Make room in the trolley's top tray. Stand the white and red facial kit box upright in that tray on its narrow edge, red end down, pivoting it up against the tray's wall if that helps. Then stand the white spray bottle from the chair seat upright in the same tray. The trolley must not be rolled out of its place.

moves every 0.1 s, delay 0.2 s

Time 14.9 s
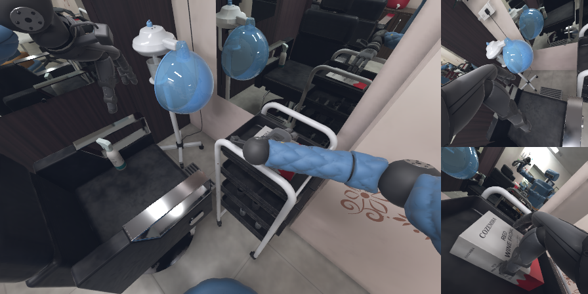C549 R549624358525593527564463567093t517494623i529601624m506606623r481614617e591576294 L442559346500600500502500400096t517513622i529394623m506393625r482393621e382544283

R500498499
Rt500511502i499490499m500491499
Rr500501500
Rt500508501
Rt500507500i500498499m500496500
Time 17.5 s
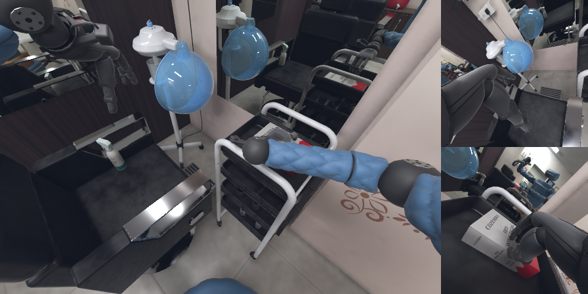C549 R549624358525593526564464568015t517531622i525560623m506565623r481614616e591576294 L442560346500600500502500400096t517513622i529394623m506393625r482393621e382544283

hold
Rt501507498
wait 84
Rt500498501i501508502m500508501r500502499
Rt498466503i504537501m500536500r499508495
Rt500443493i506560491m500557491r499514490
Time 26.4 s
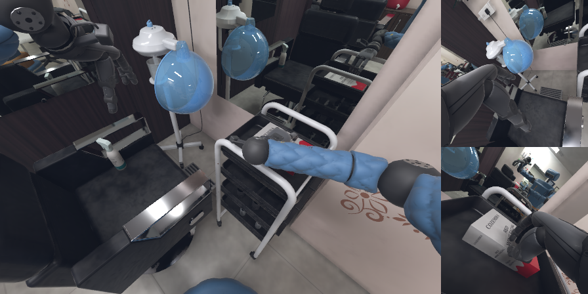C549 R548624358525593526564464568011t517533622i525558622m506563623r481614616e591576294 L442560346500600500502500400096t517513622i529394623m506393625r482393621e382544283

Rt497439486i506556485m500553486r499511492
Rt501460483r499507495
Rt501481488r499505496
Ri501508495m500507495
Ri501505496
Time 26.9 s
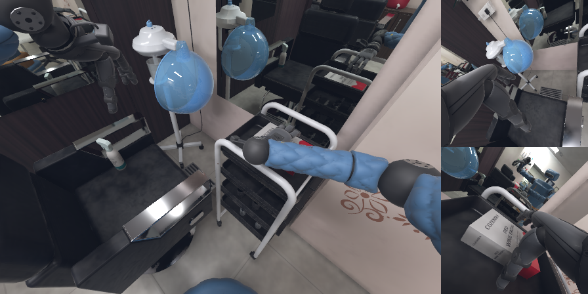C549 R549624358525593527564463567096t516470613i531624611m506625612r480628607e591576294 L442560346500600500502500400096t517513622i529394623m506393625r482393621e382544283

Rt500498498r500501499
hold
hold
Ri500499502
Ri500498503
hold
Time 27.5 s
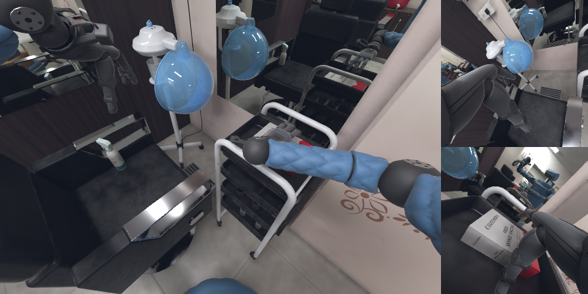C549 R549624358525593527564463567096t517464607i532630606m506631608r479631604e591576294 L442559346500600500502500400096t517513622i529394623m506393625r482393621e382544283

Ri500498503
Ri500498503
Ri500498503
Ri500497502
Ri500497502
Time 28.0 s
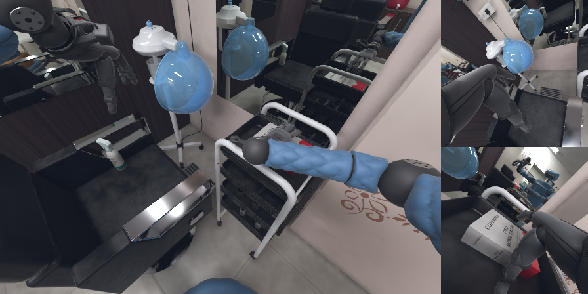C549 R549624358525593527564463567096t517464607i531627611m506631608r479631604e591576294 L442559346500600500502500400096t517513622i529394623m506393625r482393621e382544283

Ri500497502
Ri500497502
Ri500497502
Ri500497502
Ri500497502
R500499500i500497502
R497497507498500502500i500497502
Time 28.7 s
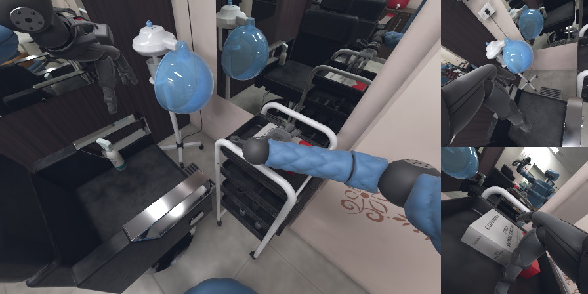C549 R549624358525593527564463567096t517464607i531622615m506631608r479631604e591576294 L442559346500600500502500400096t517513622i529394623m506393625r482393621e382544283

R494495516495500505500i500497502
R491494524493500508500i500497502
R488493530491500509500i500497502
R486491535490500510500i500497502
R486491537489499511500i500497502
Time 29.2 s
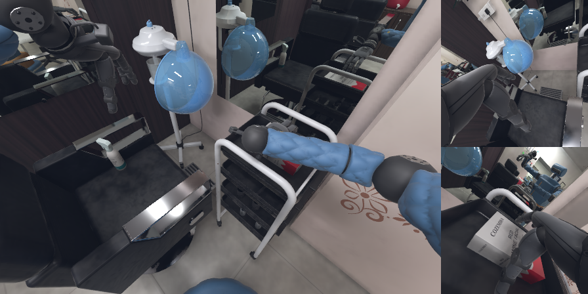C549 R546623365519596520566472569096t517464607i530617618m506631608r479631604e587575296 L442559346500600500502500400096t517513622i529394623m506393625r482393621e382544283

R488497533490499510500i500497502e468484514
R490504526493500508500i500497502e468487510
R494511514497500504500i500496502e477496505
R499514503499500501500i499495503
R503509495i500496502
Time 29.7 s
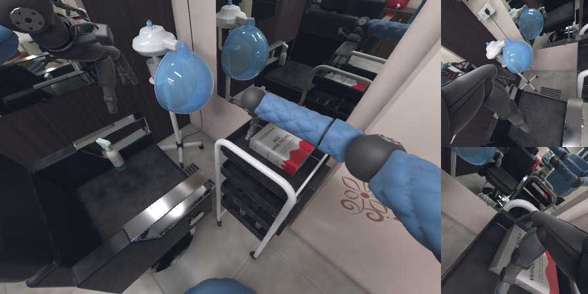C549 R538622383501600501569499573096t517464607i530613621m506631608r479631604e572568303 L442560346500600500502500400096t517513622i529394623m506393625r482393621e382544283

R505501490
R507499487i500497501
R508499486i500498501
R508499485i500497501
R508499484i500497501
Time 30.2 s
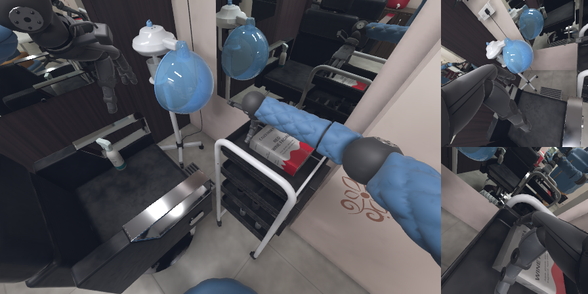C549 R539626381500600500569500573096t517464607i529607623m506631608r479631604e574570302 L442559345500600500502500400096t517513622i529394623m506393625r482393621e382544283

R508499484
R507499486i500497501
R506499488i500497501
R505499490i500497501
R504499493i500497501
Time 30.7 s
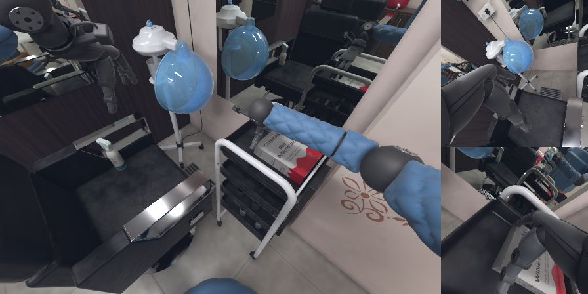C549 R543626374500600500569500573096t517464607i529604624m506631608r479631604e583572299 L442559345500600500502500400096t517513622i529394623m506393625r482393621e381544283

hold
Ri500499500
Ri500503499
R499497499t500504502i502516493m500496504r500495504
R499490500t500499499i504532478m500500499r500500499
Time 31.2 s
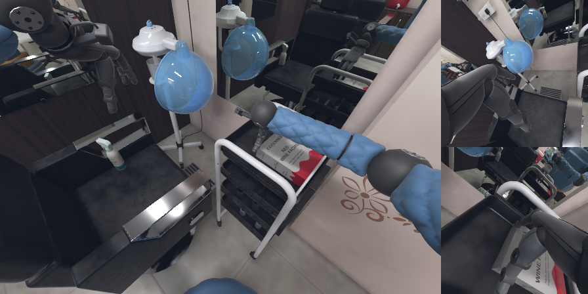C549 R545626370500600500569500573096t517463607i529601625m506631608r479631604e585573298 L442559345500600500502500400096t517513622i529394623m506393625r482393621e382544283

R500484500t500499499i503524484m500501499r500501499
R508483495500500501500i501512489
R517487487499500502500i500503497
R526492481498500502500e529497490
R530496479498500502500i500501499e532497486
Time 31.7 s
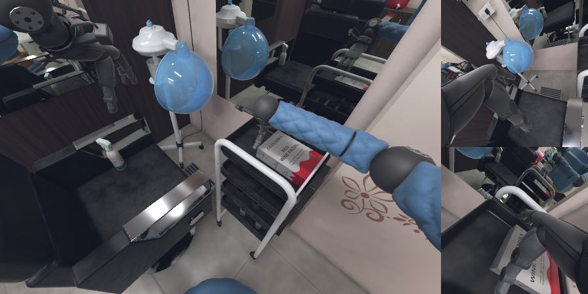C549 R545622370500600500569500573096t517464607i532629608m506630608r480630604e587571298 L442559345500600500502500400096t517513622i529394623m506393625r482393621e382544283

R528498480498500502500
R523499482498500502500
R517499486
R513498491499500501500
R507499494
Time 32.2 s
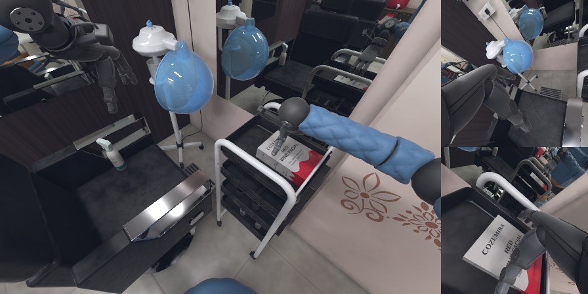C549 R559620360496600497569505573096t517463606i532630606m506631608r479631604e603571290 L441560346500600500502500400096t517513622i529394623m506393625r482393621e381544283

hold
hold
hold
R499502498502500501500
R499507496503499502500
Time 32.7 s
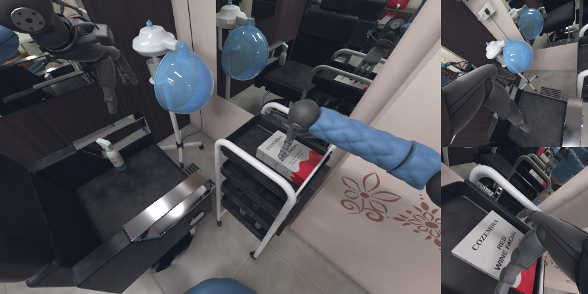C549 R563620357495600496569506573096t517463606i532630606m506631608r479631604e607571288 L442560346500600500502500400096t517513622i529394623m506393625r482393621e381544283

R499511496504498502500
R499514497503499502500
R499514497502499501500
R499513498
R500510499
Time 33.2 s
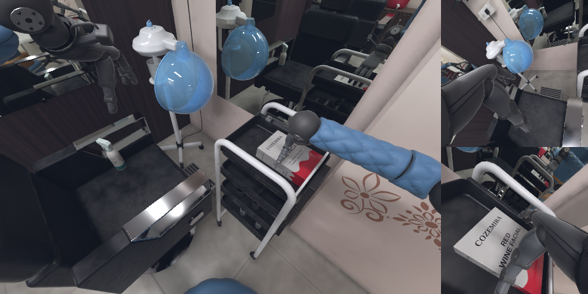C549 R562625357492600500567505574096t517463606i532630606m506631608r479631604e609574285 L442560346500600500502500400096t517513622i529394623m506393625r482393621e381544283

R500508499
R500504499
hold
hold
Rt500502501i500497502m500498502r500497503
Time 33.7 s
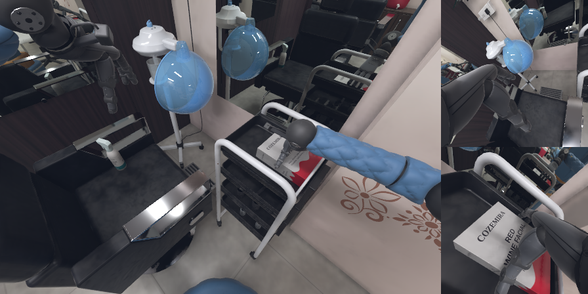C549 R562630356492600501567504574096t517463606i532630606m506630608r479631604e608576284 L442560346500600500502500400096t517513622i529394623m506393625r482393621e381544283

Rt500506506i499492507m500492507r501491507
Rt500512510i499489510m500488510r501488510
Rt500511508i500501500m500488509r501488509
Rt500505504i500504496m500500499r501495504
Rt500503502i500494503m500500499r500498501
Rt499508504i499490506m500498499r500497501
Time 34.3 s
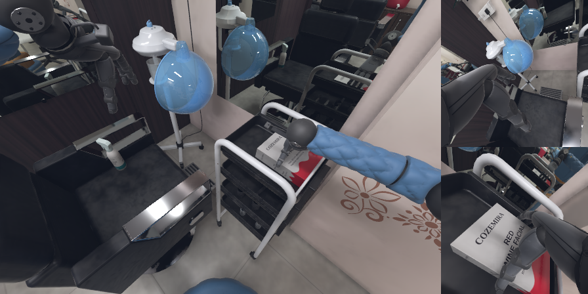C549 R562630357492600501567504574096t517471613i531624612m506622616r481621613e608576284 L442560346500600500502500400096t517513622i529394623m506393625r482393621e381544283

Rt499513506i499487508m500494502
Ri500491505
Ri500492504
Ri500492504
R500500498500500500500i500492504r500497501
Ri500492504r500497501
R499500499
R496500499
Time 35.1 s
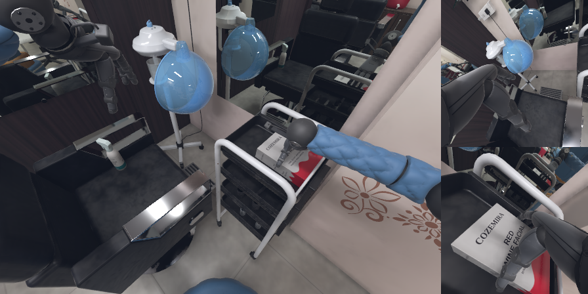C549 R562630357492600501567505574096t517473615i531622613m506621615r481620613e608576284 L442560346500600500502500400096t517513622i529394623m506393625r482393621e381544283

R492500500501499498500e494499506
R489498499504499496500
R489496497506499494500
R490495495507500493500t502511506i500493504m500495502r499498501
R492495494508500492500
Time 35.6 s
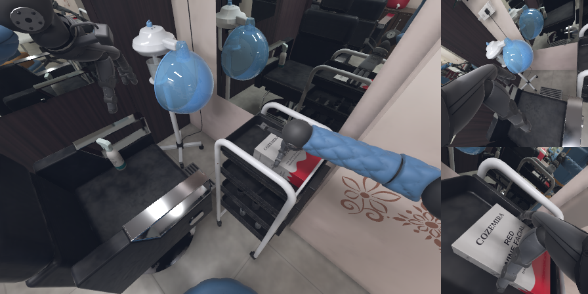C549 R559629357495600504566500575096t515473615i531622613m506621615r481620613e607575286 L442559346500600500502500400096t517513622i529394623m506393625r482393621e381544283

R492495493509500491500
R492494492509500492500
R492495491509500492500
R492495491509500491500
R493495492508500491500t502511505i500493503r499498501
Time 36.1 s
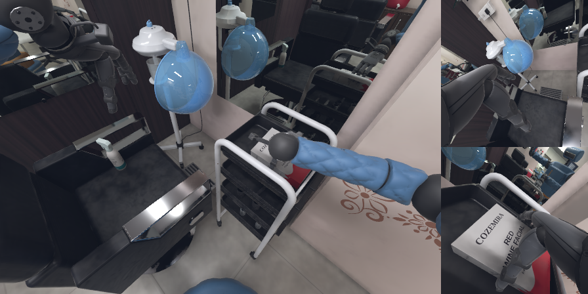C549 R556626354507598517565483574096t516473615i531622614m506620616r481620613e603577286 L442559346500600500502500400096t517513622i529394623m506393625r482393621e381544283

R495496494508500492500i500493503m500495502r499498501
R499496498508500492500t501511505i500493503r499498501
R504497503508500493500i500493503m500494502r499498501
R510497509507500494500t500512506i500494504r499498501
R514498512505500495500i501494503m500495502r499498501
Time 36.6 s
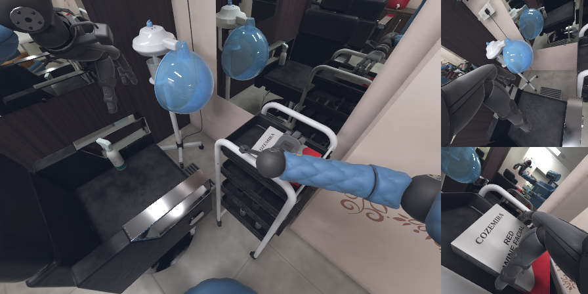C549 R553624352522592532560461570096t518473615i531621614m506620616r481619613e600579288 L442559346500600500502500400096t517513622i529394623m506393625r482393621e382544283

R515498513504501496500i501495502m500496501r499499501e502494503
R514499512503501496500i501494503r499499501
R511500510503500497500i501495503r499498501
R509500507i501494503r499497501
R508500505501500499500t499513506i501494503r499497501
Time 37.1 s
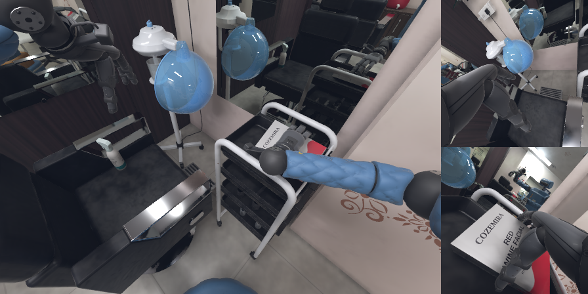C549 R559623358527589538558454567096t518472615i531621614m506619617r481619614e601577288 L442559346500600500502500400096t517513622i529394623m506393625r482393621e382544283

R507500505500500500500i501494503r498498501
R506501504499500501500t499512506i501495503r498499501
R505501502499500502500i501495503r498498501
R504501501499501501500i501494503m500495502r498497501
R504501501499501501500i501493503r498496501
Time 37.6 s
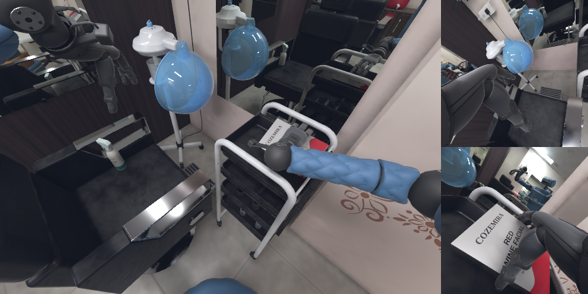C549 R562623361525590536559456568096t517473616i531622614m506620616r481619614e602576288 L442559346500600500502500400096t517513622i529394623m506393625r482393621e382544283

Ri502494503m500494502r498497501
R502500500i502494502r498498501
R501500499501500499500i502495502r498499501
Ri502495502r498498501
Rt499509504i501496502m500496501r499498501
Rt500503502i500499501m500499501r500499500
Rt500499500i500501500m500501500r500500499
Rt500499499i500501499m500501499r500501499
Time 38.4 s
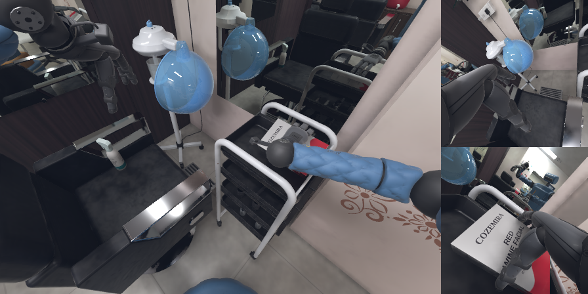C549 R562623362523591534560459569096t517473615i531621614m506619617r481619614e603576288 L442559346500600500502500400096t517513622i529394623m506393625r482393621e382544283

Rt500497497i500501499m500501498r500502499
Rt499496496i500501498m500501498r500502498
Rt499495495i501505495m500507494r499507494
Rt499492492i501506494m500509492r499508492
Rt499493492i500504496m500507494r499507494
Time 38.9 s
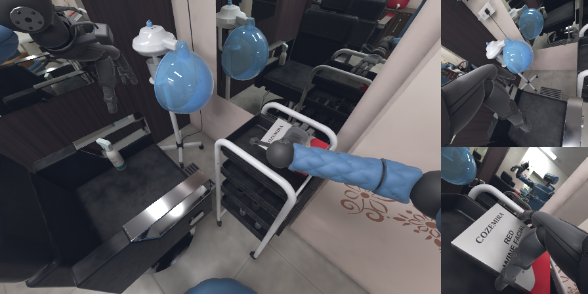C549 R562624362524591534560459569096t518471614i531625611m506623614r480622611e603576288 L442559346500600500502500400096t517513622i529394623m506393625r482393621e382544283

Ri500501499m500502498
Rt500498498r500501500
hold
R500498499
R499494498
R498489496
R497485494
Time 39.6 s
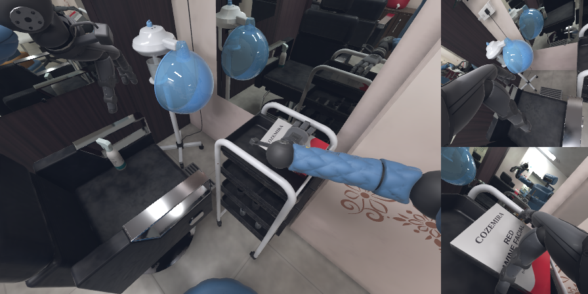C549 R563624362524591535560458568096t517464607i532629607m506630608r480630605e603576288 L442559346500600500502500400096t517513622i529394623m506393625r482393621e381544283

R496482493
R496483493
R497486494
R498492496e500495503
hold
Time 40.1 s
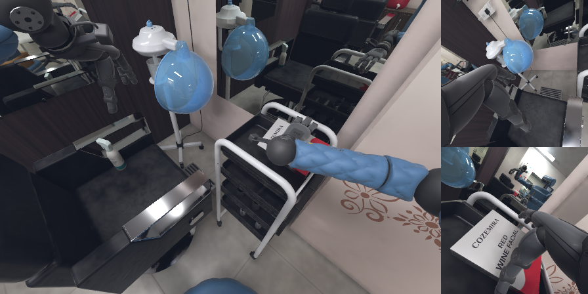C549 R561616359524591535560458568096t517464607i532629607m506630608r480630605e604575288 L442559346500600500502500400096t517513622i529394623m506393625r482393621e381544283

hold
hold
R499495501497498499500t500505504i499495504m500495504r501494505 L501497503
R497492502494495498500t500509508i499490509m500489509r501488509 L501496509
R496489503492493497500t500512509i499489509m500489509r501487510 L502496514
